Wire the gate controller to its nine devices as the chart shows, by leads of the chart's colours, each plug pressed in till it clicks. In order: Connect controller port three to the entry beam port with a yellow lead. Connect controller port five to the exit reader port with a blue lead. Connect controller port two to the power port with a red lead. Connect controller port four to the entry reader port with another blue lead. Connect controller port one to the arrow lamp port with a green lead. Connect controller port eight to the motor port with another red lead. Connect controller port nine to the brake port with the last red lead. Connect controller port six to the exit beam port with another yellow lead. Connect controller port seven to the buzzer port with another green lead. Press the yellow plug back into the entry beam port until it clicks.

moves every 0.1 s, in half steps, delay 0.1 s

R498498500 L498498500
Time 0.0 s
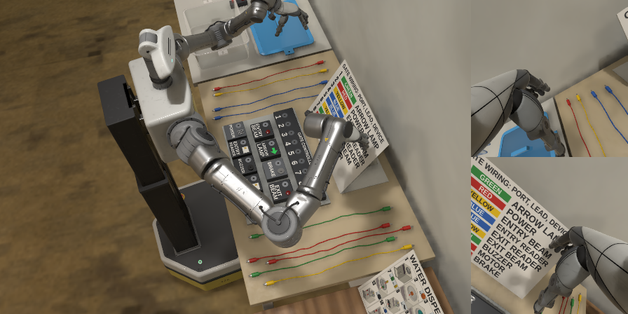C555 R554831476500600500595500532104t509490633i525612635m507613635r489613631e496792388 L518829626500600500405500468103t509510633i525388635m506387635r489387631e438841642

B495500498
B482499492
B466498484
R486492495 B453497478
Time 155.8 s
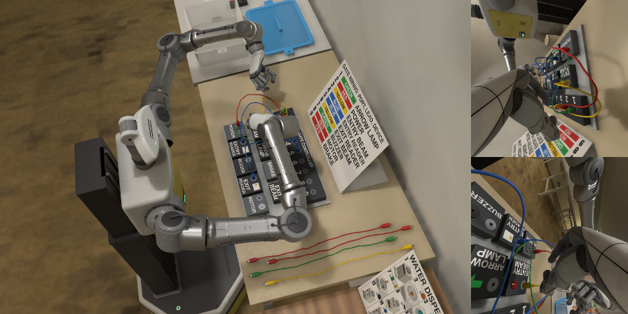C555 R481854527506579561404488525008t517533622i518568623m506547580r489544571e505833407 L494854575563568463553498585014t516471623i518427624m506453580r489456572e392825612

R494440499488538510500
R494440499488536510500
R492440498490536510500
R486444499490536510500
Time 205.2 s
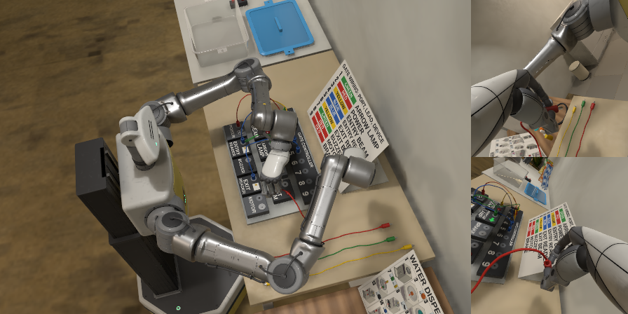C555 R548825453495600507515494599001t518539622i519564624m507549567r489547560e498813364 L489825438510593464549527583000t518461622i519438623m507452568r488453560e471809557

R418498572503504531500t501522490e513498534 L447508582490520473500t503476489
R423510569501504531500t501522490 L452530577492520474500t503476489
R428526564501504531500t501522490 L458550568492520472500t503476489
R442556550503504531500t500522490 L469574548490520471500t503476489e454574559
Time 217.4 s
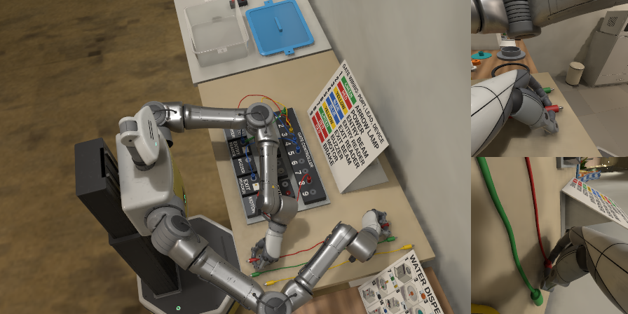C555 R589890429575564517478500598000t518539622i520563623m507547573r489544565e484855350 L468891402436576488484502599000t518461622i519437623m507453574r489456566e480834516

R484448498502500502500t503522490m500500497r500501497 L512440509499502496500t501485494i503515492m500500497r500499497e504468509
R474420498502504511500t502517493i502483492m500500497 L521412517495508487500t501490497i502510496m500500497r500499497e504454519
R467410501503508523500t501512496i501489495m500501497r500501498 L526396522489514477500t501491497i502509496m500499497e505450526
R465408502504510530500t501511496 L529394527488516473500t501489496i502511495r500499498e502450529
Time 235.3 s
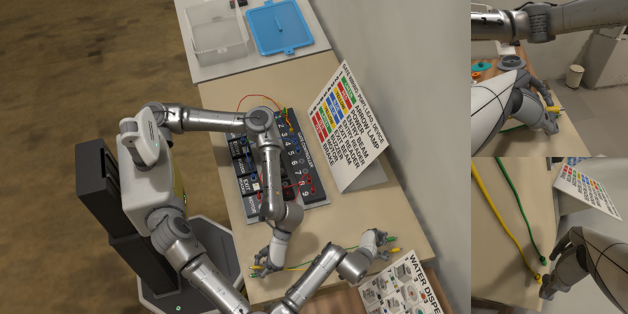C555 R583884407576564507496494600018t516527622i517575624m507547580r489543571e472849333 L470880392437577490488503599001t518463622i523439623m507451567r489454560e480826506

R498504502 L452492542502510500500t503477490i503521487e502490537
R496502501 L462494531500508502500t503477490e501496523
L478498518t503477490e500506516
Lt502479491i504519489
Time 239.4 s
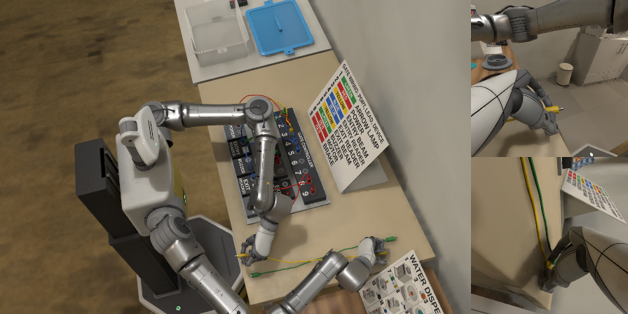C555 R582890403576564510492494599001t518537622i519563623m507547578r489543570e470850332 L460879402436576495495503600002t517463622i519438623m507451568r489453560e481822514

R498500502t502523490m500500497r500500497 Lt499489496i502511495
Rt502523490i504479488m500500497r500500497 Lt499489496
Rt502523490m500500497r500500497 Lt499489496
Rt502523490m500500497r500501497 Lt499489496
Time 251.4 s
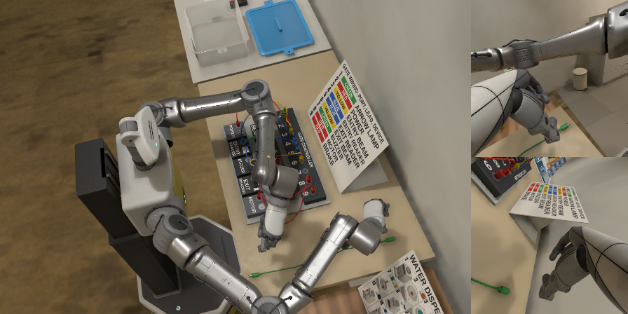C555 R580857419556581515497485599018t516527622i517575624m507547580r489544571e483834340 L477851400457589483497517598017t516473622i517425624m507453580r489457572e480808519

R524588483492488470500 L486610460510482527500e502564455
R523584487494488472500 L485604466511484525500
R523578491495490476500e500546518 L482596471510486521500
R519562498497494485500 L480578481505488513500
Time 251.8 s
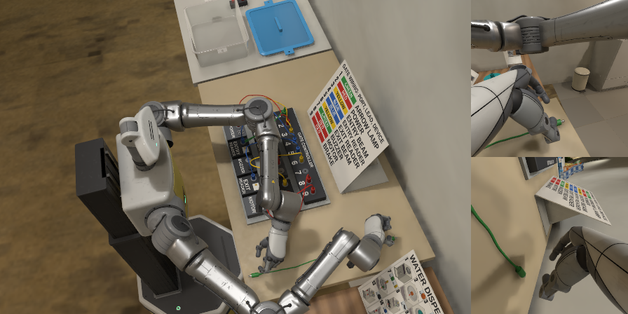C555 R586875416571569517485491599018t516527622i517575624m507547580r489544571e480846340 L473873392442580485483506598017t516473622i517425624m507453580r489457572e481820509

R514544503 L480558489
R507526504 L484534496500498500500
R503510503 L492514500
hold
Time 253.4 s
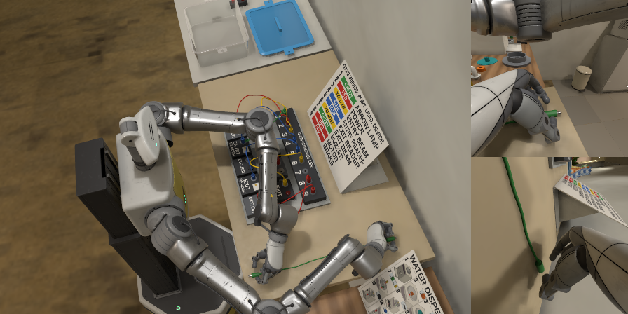C555 R590886416575564518482494598017t516527622i517574624m507547580r489544571e481852344 L470887389438577484478502597016t516472622i517426624m507453580r489457572e480829505

R500524500t501505500i501494500 L498526498500508500500t501495500i501505500
R498516502t501506500i500495500 L498516500t501495500i500505500
Rt501505500i500495500 L498506502t501495500i500505500
R496500501t501505500i501494500 Lt501495500i500505500
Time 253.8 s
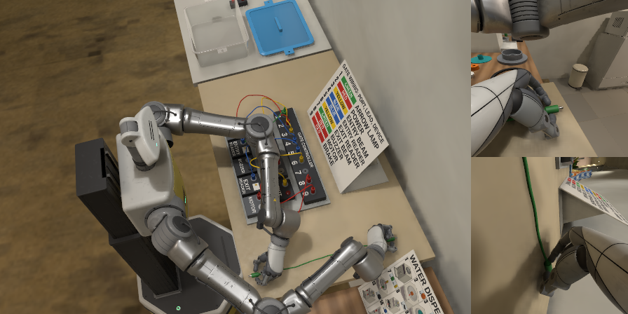C555 R591890416574564520479493598007t517534623i518567624m507547580r489544571e481854345 L470891389437576487482502598007t517466622i518433624m507453580r489457572e479834503

Rt501506500i501494500 L496502501t501495500i501505500
Ri501494500 Lt500499500i500501499
Rt500505498i500495497 Lt501493498i502509496m500500499r500500498
Rt501513495i502486492m500500497r500500497 Lt501484494i503517491m500500496r500500497
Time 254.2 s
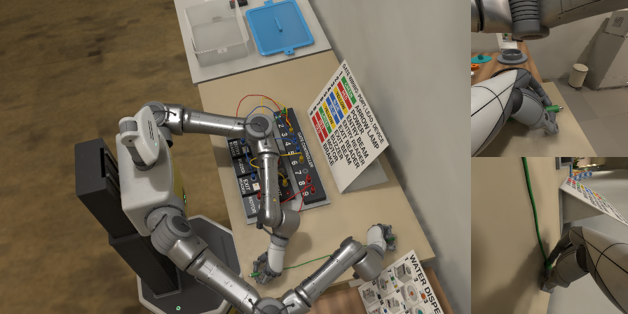C555 R590890416574564520479494598002t517537623i519564625m507547580r489544571e481854345 L470891389437577487482502598002t517463622i519435624m507453580r489457572e479834504

Rt502522490i504479486 Lt502477490i504523487r500500497
Rt503524489i505478486m500500496r500500497 Lt502477490i504521487m500500497r500500497
Rt503524489i505478487m500500497r500500497 Lt502477490m500500497r500500497
Rt502524490m500500497r500500497 Lt502477490i503521487m500500497r500500497
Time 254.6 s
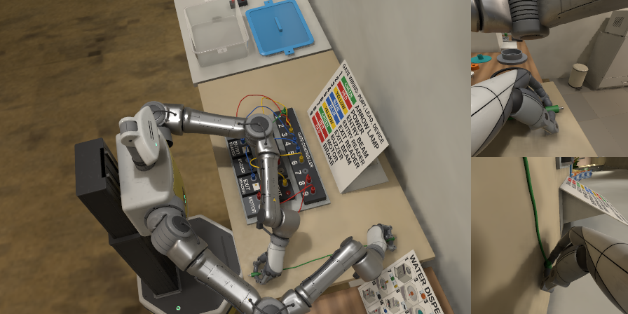C555 R590890416574564520479494598001t518538622i519562623m507547577r489544568e481854345 L470891389437577487482502598000t518462621i520438623m507453576r489457568e479834504

R496496501t503524489m500500497r500500497 L498496502t502477490m500500497r500500497
R490474500t503524489m500500497r500501497 L503470505t502477490m500500497r500499497
R484446500t502522490i504480488m500500497r500501497 L510440508498502498500t502480492i503519489m500500497r500499497e506466512
R472418504502504509500t501516493i503485492m500500497r500501497 L516414518494506488500t501485495i501514493m500500497r500499497e508452518
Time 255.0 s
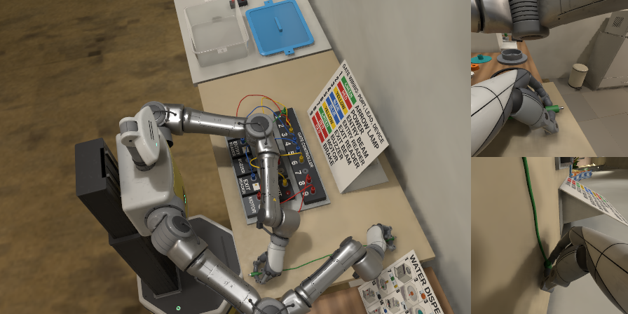C555 R590889416574564520479494598001t518538622i519562623m507547573r489544565e480853344 L470889389437577487482502598000t518461621i520438623m507453572r489456564e479833504

R463406508506510520500t501511496i502490495m500500497r500501497 L521400525492512480500t501490497i501509496m500500497r500499497e508444530
R459402509509514525500t501512496i502489495m500500497e504444482 L524394530489516475500t501489496i502510495m500499497e505448532
R459404509510514527500t501515494i502486493m500501498r500501498e503444486 L524394532489516475500t502486494i503513493r500499499
R459400507510514527500t502517493i503484491e504442491 L527392533489516475500t502484493i503516491m500499499r500498499
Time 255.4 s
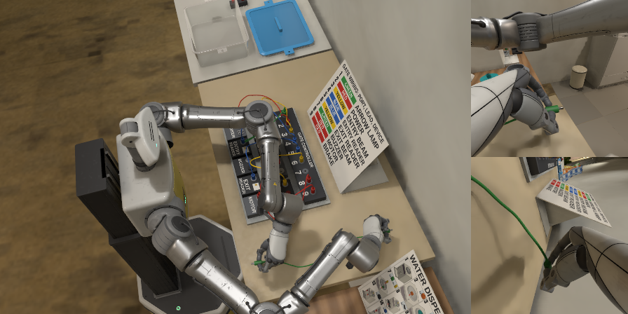C555 R582869417566573517488487598001t518538622i519563624m507547569r489546561e479839337 L476867395448584487492511599001t518462622i519437624m507452568r489455560e481817512

R457406509510514527500t502519492i504482490m500502499e504450493 L526396532489516475500t502481492i503518490
R457404507508514526500t502522490i504480488 L526396532489516477500t503479492i504520489
R457406507508514526500t503524489i504478486 L525398534489516477500t503477490i505522487
R457406511510514527500t503524489i505478487 L521402544489516475500t503478490
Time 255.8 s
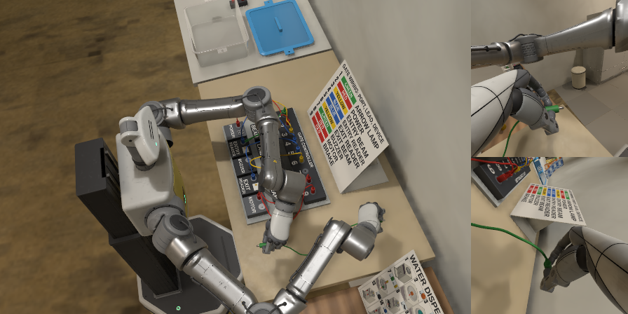C555 R574852418555582516500480598002t518538622i519562623m507549568r489546560e479831335 L482849400461591485504518598001t518461622i520437623m507452567r489453560e480810516

R455408517510514527500t502524489 L516408555489516475500t503478490e492462545
R451416528508514526500t503524489 L504424575491516475500t503478490e490472563
R446428541508512526500t503524489 L492442590491516475500t503478490e488492581
R444446559510514527500t503524489 L483466605489516475500t503478490e482504600
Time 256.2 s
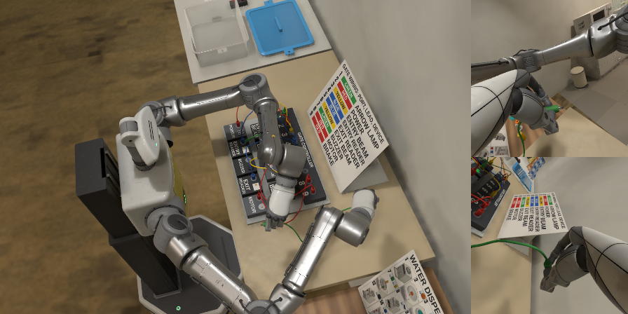C555 R563832423538591517516475595002t518538622i519562623m507549568r489546560e480819335 L486829414478596481520524595000t518461622i519437623m507451567r489453560e478802531

R445462572510514527500t503524489 L475484609489514477500t503478490e476516607
R445480580508514526500t503524489 L471494610491516477500t503478490e469526610
R447488582509514525500t503524489 L469498610491516475500t503478490e464528605
R447494582511514525500t503524489 L470500608491516475500t503478490
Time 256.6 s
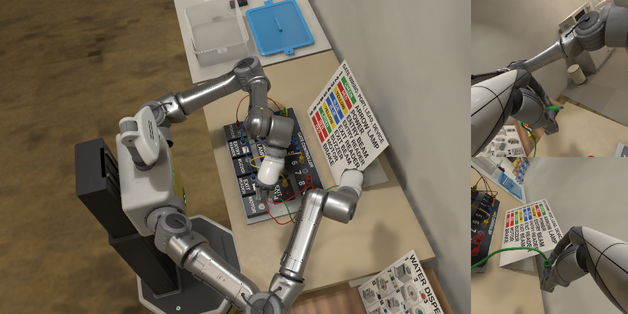C555 R553826436524595520529473592002t518538622i519562624m507549568r489546560e483816339 L482825433492596475533526591000t518461622i519437623m507451567r489453560e474803548

R447496582510514527500t502524489 L469500610491516477500t503478490
R447496582510514527500t502524489 L469500610491516477500t503478490
R446496584511514525500t502524489 L470500608491516477500t503478490e438538593
R447496582511514525500t502524489 L470500608491516477500t503478490e431534589
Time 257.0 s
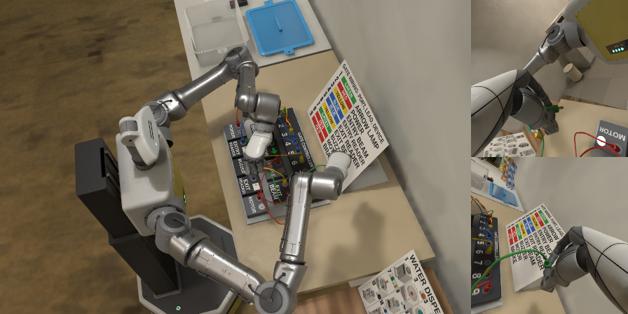C555 R540825456507597525546474585002t518538622i519562623m507549568r489546560e490816348 L477825459508594467549525583000t518461622i519437623m507451567r489453560e460812575

R447496580510514527500t502524489 L470498608491516477500t503478490e423532585
R447500580510514527500t502524489 L470500608491516475500t503478490
R449504581511514525500t502524489 L472502608491516475500t503478490
R452522575511514525500t502524489e525520551 L472510606493516478500t503478490
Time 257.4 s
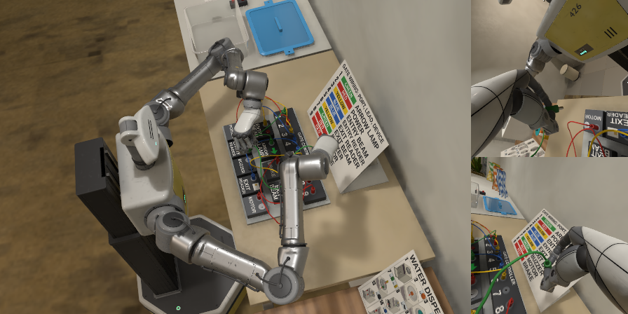C555 R529825473491594532559479578002t518538622i519562623m507549568r489546560e496817359 L471824482522588458562521576000t518461622i519437623m507451567r489453560e442819593

R456544566510514527500t502524489 L473524601493516478500t503478490
R470570544510514527500t502524489 L477552583491516477500t503478490
R482588525511514525500t502524489 L482580562491518477500t503478490e416566536
R492598508511514525500t502524489 L488602534491518477500t503478490
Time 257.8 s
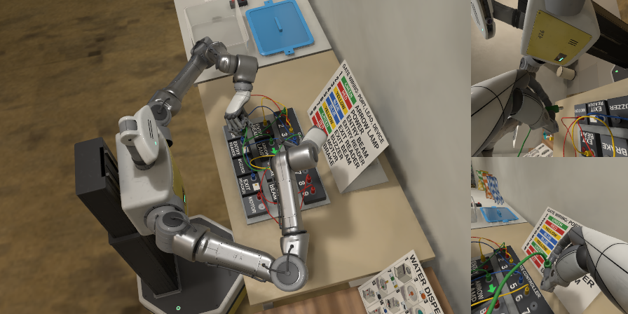C555 R521835486478589540570486570002t518538622i519562623m507549568r489546560e499827365 L467831501532580448573514567000t518461622i519437623m507451567r489453560e422830604

R498600498508514526500t501519492i503482491r500501500 L493610515491516475500t503478490
R501604496508514526500t500513494i502488494m500500499r500501499 L495614503491514475500t503478490
R501600496509514525500t500511496i500490496 L496610501493514478500t503478490
R499594496508510518500t501511496i498490495 L496602499494512482500t503478490e462568494
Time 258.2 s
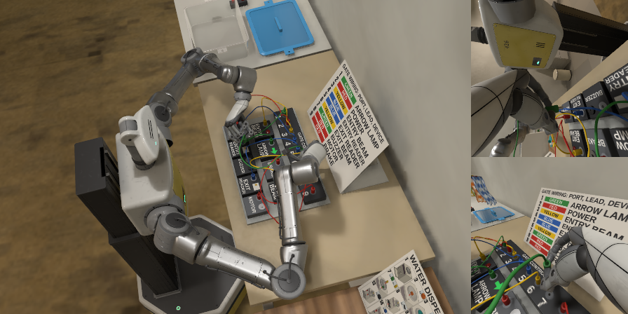C555 R520856487466581548578496562002t518538622i521563624m507549567r489547559e495844363 L466854504538569439582505557000t518461622i519437623m507451567r489453560e411848604

R499580496506506512500t501511496r500500501 L496588499497508487500t503478490
R499562496t501511496m500500501 L498568500t503478490
R498542498t501513495i502489494 L498546500t503478490
R498522498500502500500t501511496i502490495 L498524498t503477490
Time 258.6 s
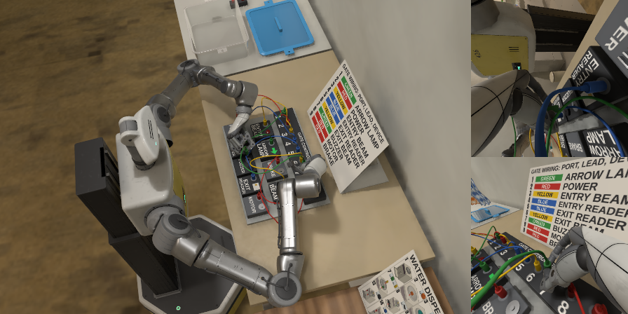C555 R520871487462576552581500559002t518538622i519563624m507549567r489547560e492852362 L466869505540564434585500552000t518461622i519437623m507451567r489453560e406856603

Rt501511496 Lt502479491i504520488
Rt501511496 Lt501485494i503515492
Rt501511496 Lt501490497i502511495m500499499
Rt501511496 Lt501490497
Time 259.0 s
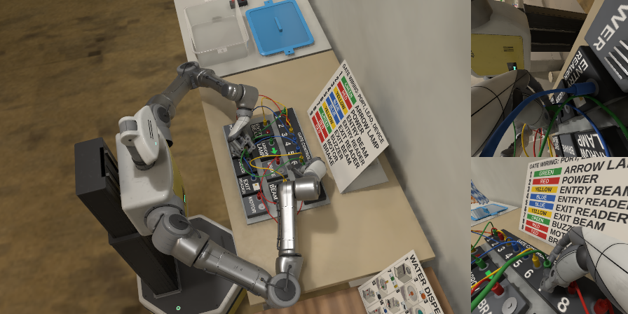C555 R520874487462576552581500559002t518538622i519563624m507549568r489547560e491854362 L466873505540564435585500553001t518461622i519437623m507451567r489453560e405857603

Rt501511496 Lt501490497
R501500496t501511496 L499498496t501489496m500501501
Rt501511496
Rt501511496
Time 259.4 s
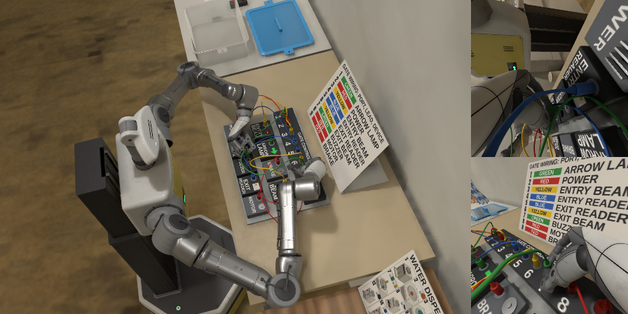C555 R520874487462576552581500559002t518538622i519563624m507549568r489547560e491854362 L466872504540565435585500553001t518462622i519437624m507451567r489453560e406857603

Rt501511496
Rt501511496
Rt501511496
Rt501511496
R501502496498500502500t501511495 L499502496496500501500
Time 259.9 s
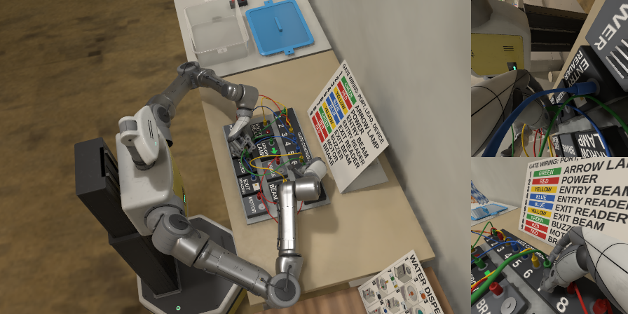C555 R520874487462576552581500558002t518538622i519563624m507549568r489547560e491854362 L466872504540565435585500553001t518462622i519437624m507452568r489453560e406857603

R503508495490500506500t501511495 L499508494489500504500
R505512497490500508500t501511496 L499510494487500505500
R502512498t501513496i501489495 L499512496
R499512496t501512496i501490495 L498512498
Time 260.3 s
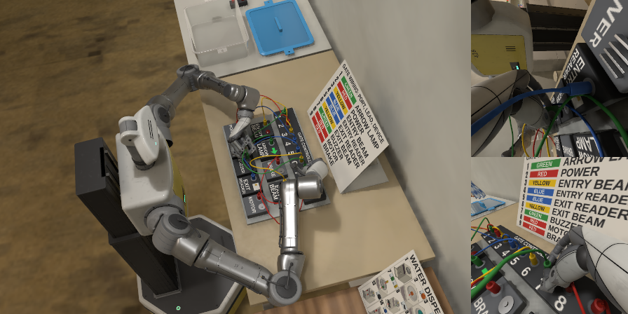C555 R521876487459577548581506558002t518538622i519563624m507549568r489547560e492853363 L466874504539561431585506553001t518462622i519437624m507452568r489453560e404861601

R497510495t501512496 L497510497
R498508498t501511496 L497506497
Rt501513495i503486493 L498506498t501486495i502514493
Rt501516494i503484492 Lt501484494i503516492
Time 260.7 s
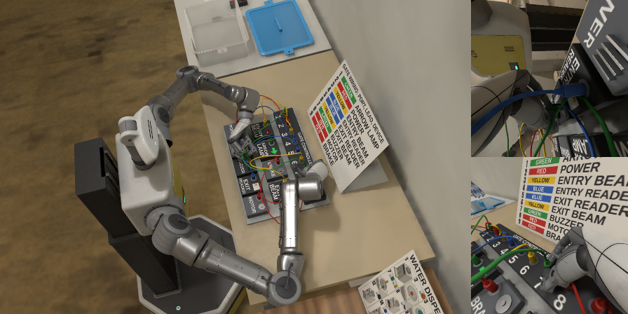C555 R521877487459577548581506558002t518538622i519563624m507549568r489547560e492853363 L466876504539561431585506553001t518462622i519437624m507452568r489453560e403862601

Rt502518493i504482491 Lt502482493i504518490
Rt502520492i504480489 Lt502480492i504520489
Rt503523490i505478487 Lt503477490i505522487
Rt503524489i505477486 Lt503476490i505523487
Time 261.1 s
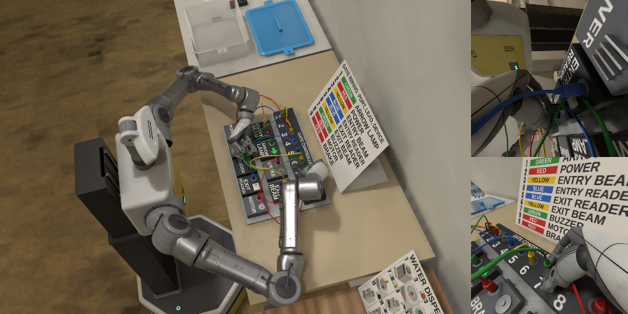C555 R521878487459577548581506558002t518538622i519562623m507549568r489547560e492853363 L466876504539561431585506553001t518461622i519438623m507452568r489453560e403862601

Rt503524489 Lt503476490
Rt503524489 Lt503476490
Rt503524489 Lt503476490
Rt503524489 Lt503476490
Rt503524489 Lt503476490
Rt503524489 Lt503476490
Rt503524489 Lt503476490
Rt503524489 Lt503476490
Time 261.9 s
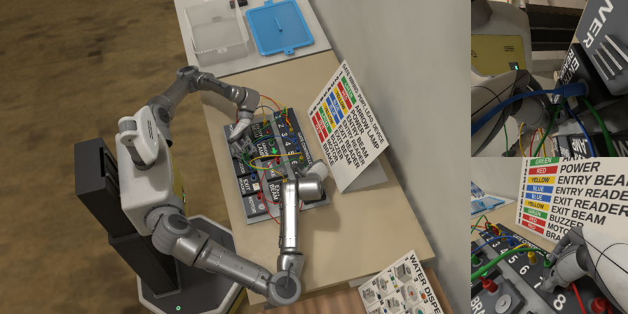C555 R521878487459577548581506558002t518538622i519563624m507549568r489547560e492853363 L466876504539561431585506553000t518461622i519438623m507452568r489453560e403862601

R497506497t503524489 L499500496t503476490
R497510497t503524489 L499492496t503476490
R497516497t503524489 L498486498t503476489
R497518497t503524489 L498482498t502478490i504522487
R497520497t503524489e499504504 L498486498t502483493i504517491m500499499
